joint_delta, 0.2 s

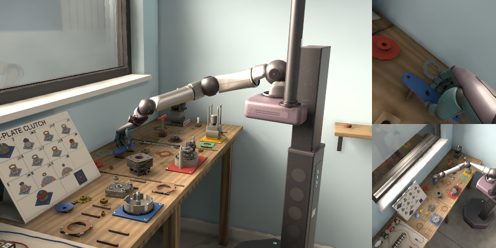R joints -5 105 85 58 44 -57 -115, 654 388 43, 2 1 -100, 97 24 2, 28, tips 17 25 124, 21 69 125, 4 68 125, -13 67 122, -28 65 109. Torso joints 814. Base. Camera -559 1616 618, 55 -79 -26, -82 -57 1

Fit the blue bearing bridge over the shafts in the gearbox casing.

R581494483676366476638485t501526492i500485496m500492498r500495499l500500500 B500500500
